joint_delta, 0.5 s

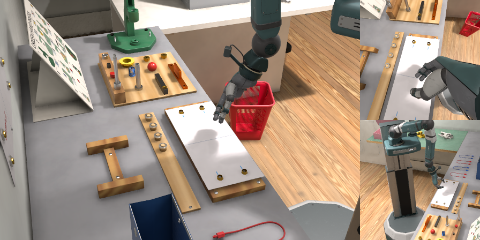R joints -45 64 123 -31 111, 345 326 89, -3 77 -64, 52 -54 -67, 32, tips 15 24 124, 24 70 126, 6 71 125. Torso joints 873. Base. Camera -135 1216 811, 46 -66 -59, -82 -57 0

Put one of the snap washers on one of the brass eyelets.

R515494417546134501t500500500i500500500m500499500 B500500500
